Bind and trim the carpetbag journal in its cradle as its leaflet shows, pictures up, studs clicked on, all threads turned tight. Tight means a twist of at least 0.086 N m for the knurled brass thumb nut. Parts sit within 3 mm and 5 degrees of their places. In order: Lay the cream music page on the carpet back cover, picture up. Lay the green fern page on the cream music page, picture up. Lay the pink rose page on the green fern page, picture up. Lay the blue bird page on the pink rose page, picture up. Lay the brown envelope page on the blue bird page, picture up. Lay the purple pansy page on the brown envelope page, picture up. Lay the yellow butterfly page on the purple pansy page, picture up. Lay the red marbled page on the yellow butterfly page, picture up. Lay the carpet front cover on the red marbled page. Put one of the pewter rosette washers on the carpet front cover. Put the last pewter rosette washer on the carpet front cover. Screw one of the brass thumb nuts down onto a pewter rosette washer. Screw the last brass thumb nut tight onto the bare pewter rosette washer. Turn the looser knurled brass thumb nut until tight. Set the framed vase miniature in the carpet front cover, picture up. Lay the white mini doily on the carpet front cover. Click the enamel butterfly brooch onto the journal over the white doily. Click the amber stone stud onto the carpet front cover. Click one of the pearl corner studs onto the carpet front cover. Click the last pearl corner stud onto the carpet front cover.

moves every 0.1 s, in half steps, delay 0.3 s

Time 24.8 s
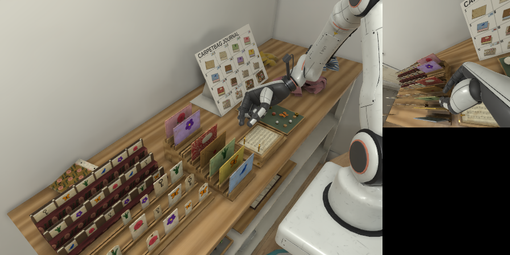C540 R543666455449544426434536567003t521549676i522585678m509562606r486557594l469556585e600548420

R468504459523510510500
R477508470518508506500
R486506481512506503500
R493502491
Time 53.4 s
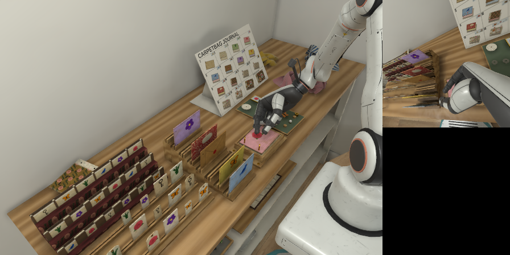C540 R558674453455549425443549566004t521548677i522584678m509562605r486557594l469556584e603548420

R480492440531502517500
R479496444529502515500
R480498454525502512500
R483500464517500508500
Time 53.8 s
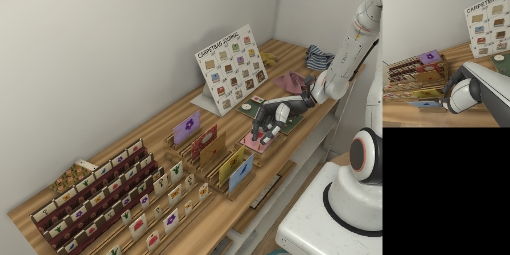C540 R554673440447559440438521576004t521548677i522584678m509562605r486557594l469556584e605540409

R488500475512500505500
R493500485506500505500
R497500494502500502500
hold
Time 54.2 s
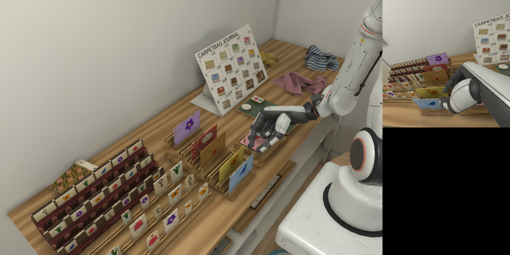C540 R550673432442565451438503578004t521548677i522584678m509562605r486557594l469556584e605537404

hold
hold
hold
R500498500
R500498502
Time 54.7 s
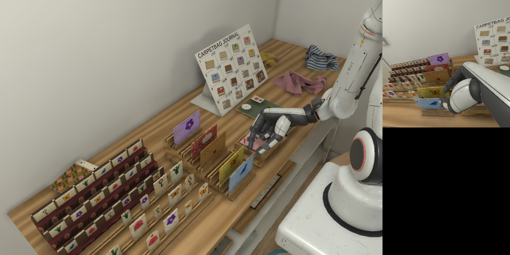C540 R549673431441565452438501578004t521548677i522584678m509562605r486557594l469556584e605537404

hold
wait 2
R495506493
R491514489
R489522487
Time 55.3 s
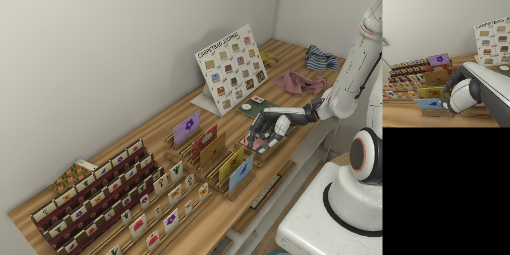C540 R549673431441565452438501578004t521548677i522584678m509562605r486557594l469556584e605537404

R489526487
R493526491
R496526496
R500520500
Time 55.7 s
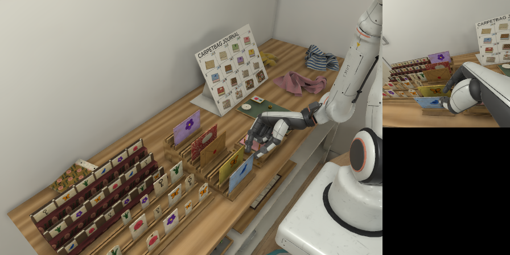C540 R547676429441565452438501578004t521548677i522584678m509562605r486557594l469556584e604539407

R500512500
R500506498
hold
hold
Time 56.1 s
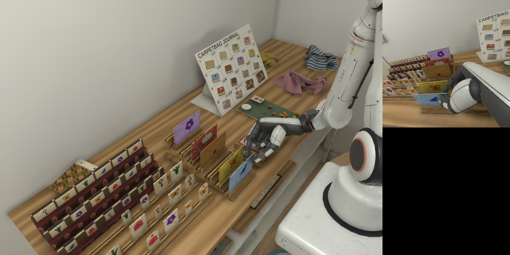C540 R546682429441565452438501578004t521548677i522584678m509562605r486557594l469556584e604542413

hold
Rt500505500i501494500
hold
Rt500505500i501494500
Rt500505500i501494500
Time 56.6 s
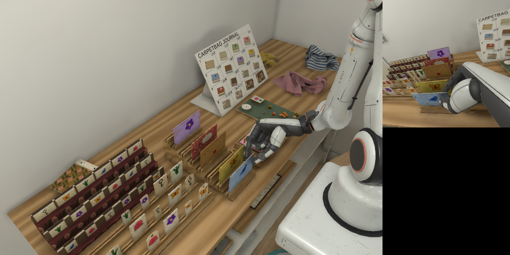C540 R546682428441565452438501578003t521548677i522584678m509562605r486557594l469556584e604543413

Rt500505500i500495500
Rt500505500
R502494500t500507498i501491497m500500499r500500499
R504486504t502519492i504478491m500500496r500500496l501501497
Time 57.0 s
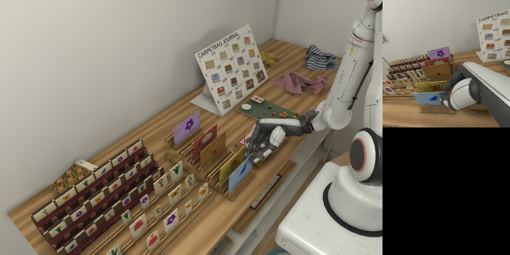C540 R546682428441565452438501578000t521555677i523577679m509562605r486557594l469556584e604543413

R507476507t504532486i507466484m500499495l501501496
R511466511t504535484i507465482m500500495r500500496
R511464511i507465483m500500495r500500496l501501497
R507472509m500500496r500500496l501501497
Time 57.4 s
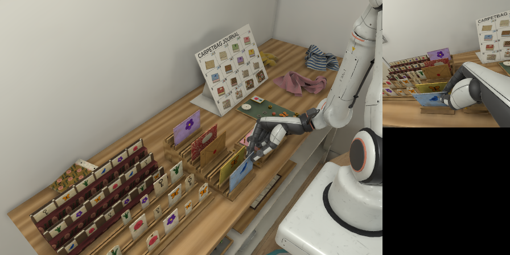C540 R547680429441565453438501579000t521556677i523574678m509562603r486557592l470556583e605542412

R504482504m500500496r500501496l501501497
R502492500m500500496r500501496l500501497
hold
Rm500500496r499501496l500501497
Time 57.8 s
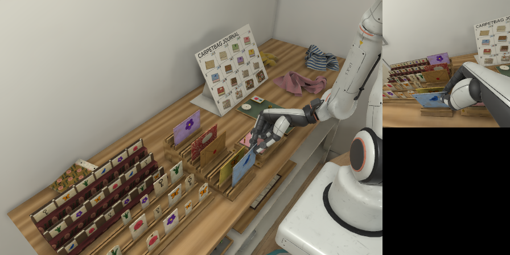C540 R549673431441566453438501579000t521557676i523574678m509562597r486557587l470557578e605538405

hold
R502494502m500501497r499501497l500501497
R504484504
R509470509t505534485m500502498r500502498
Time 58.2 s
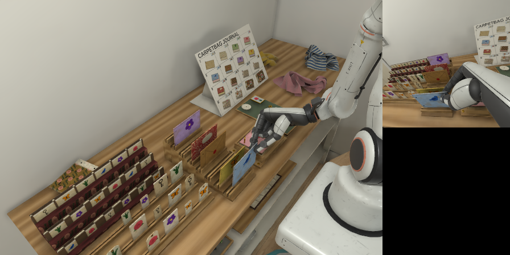C540 R549673431441565452438501578000t521557676i523574678m509562592r486558582l470559575e605537404

R513456513
R516442520
R520434526496498500500
R521442532490496497500
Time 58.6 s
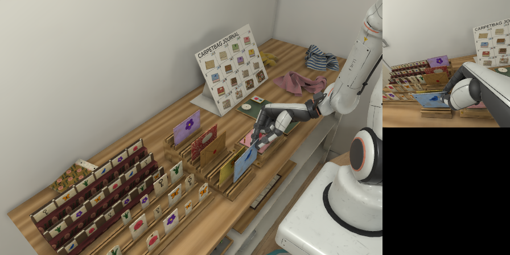C540 R550668433441565453438501579000t521557676i523574678m509564589r486559580l469560572e605535401

R520458540485492492500
R518480548477490486500
R513504553470488481500
R510520559466486475500
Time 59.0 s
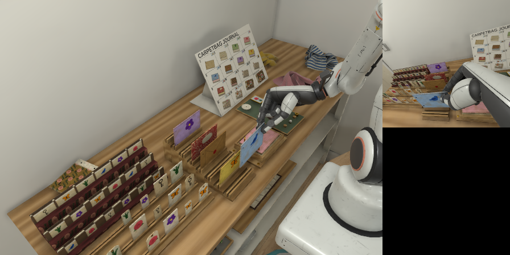C540 R555656439443565449437506578000t521557676i523574678m509564589r486560580l469560572e605531391

R508528561465486470500
R507530557465488468500
R507532555465490465500
R507532555469492463500
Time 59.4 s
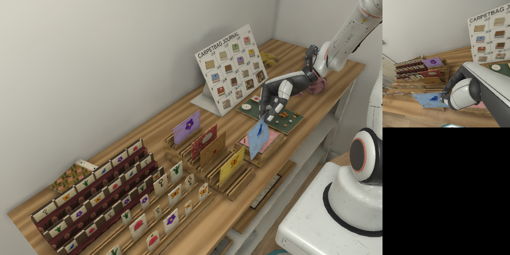C540 R559657450459558430434533567000t521557676i523574678m509564589r486560579l469560572e604536402

R505532553472494461500
R503532551472496457500
R502534546474498455500
R502534544478500456500
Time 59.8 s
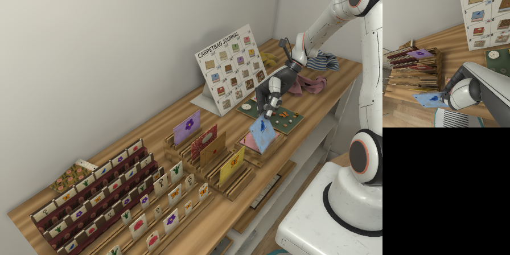C540 R562663462478545413443566549000t521557676i523574678m509564589r486560579l469560572e599548420

R502534542480502454500
R502534540482504452500
R503534536484504452500
R503532532486504456500
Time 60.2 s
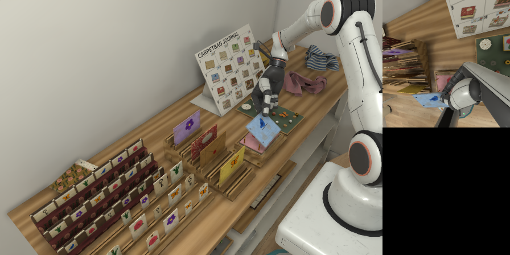C540 R563670472491532406470589533000t521557676i523574678m509564589r486560579l469560572e592564433

R501528526490506461500
R500520516493504469500
R499512508496502480500
R500508504499502488500
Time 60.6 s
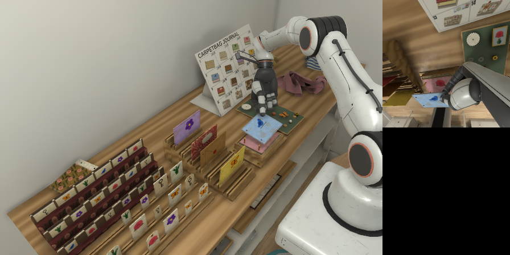C540 R564678481496523403505597523000t521557676i523574678m509564589r486560579l469560572e586583442

hold
hold
hold
hold
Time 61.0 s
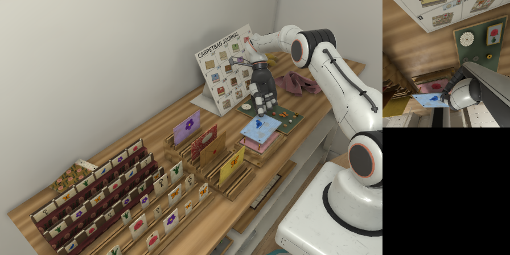C540 R564681484496522403520596521000t521557676i523574678m509564589r486560579l469560572e582593445

hold
R502496496
hold
hold
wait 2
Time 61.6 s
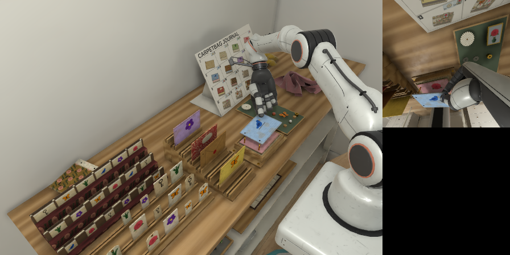C540 R564680483496522402520596521000t521557676i523574678m509564589r486560579l469560572e582593445

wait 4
R500502496498500500500
R500506496
R500510498498498498500
R498512498
R498514496
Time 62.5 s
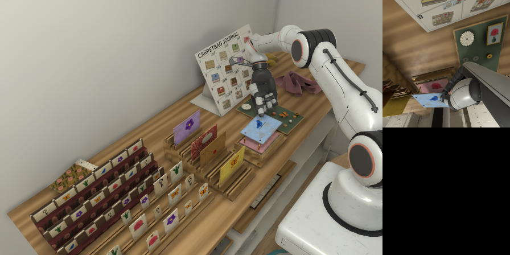C540 R565681483496521402520596520000t521557676i523574678m509564589r486560579l469560572e582593445

R500510496
R502508498
R500508498
R500508498
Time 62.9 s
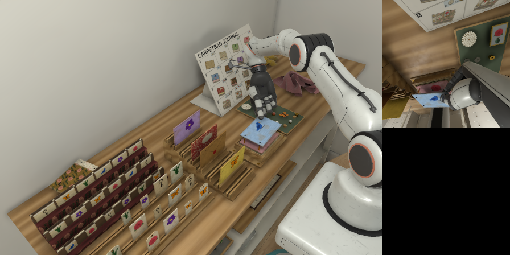C540 R564684483498520402521596519000t521557676i523574678m509564589r486560579l469560572e582596445

R500504498
R500502498
hold
hold
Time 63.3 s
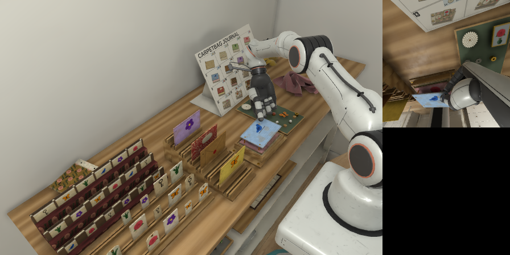C540 R564686483498520402520596520000t521557676i523574678m509564589r486560579l469560572e582598446

hold
R500496496502500498500t506535484r499502500
R498498496504500496500
R498500496507500495500
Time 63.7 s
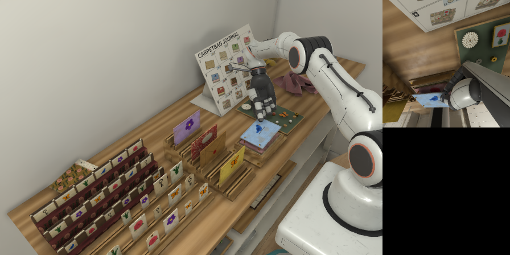C540 R564686483497521402520596520000t521557676i523574678m509564589r486560579l469560572e582598446

R498500496507500495500
R500498498509500493500
R500500496509500493500
R498498496507500495500
